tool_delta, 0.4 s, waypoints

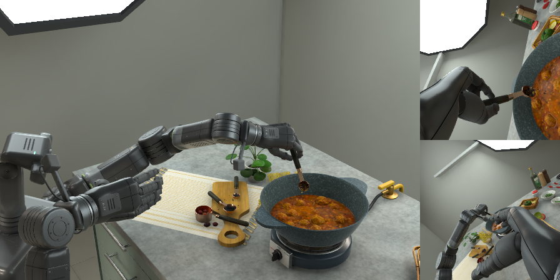R -181 519 897, 1 27 96, 99 -12 3, 96, tips 15 -12 123, 21 106 124, 4 106 125, -13 107 122, -28 104 102. L 216 664 1255, 49 74 46, -87 41 28, 3, tips 16 -34 124, 16 -58 125, 7 -45 62, -10 -43 56, -22 -42 51. Camera 949, -1 44 90, 100 3 0

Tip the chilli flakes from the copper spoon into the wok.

R500500500500500500500 L516495486512473521497t502483494i503516493r500500500l500500500
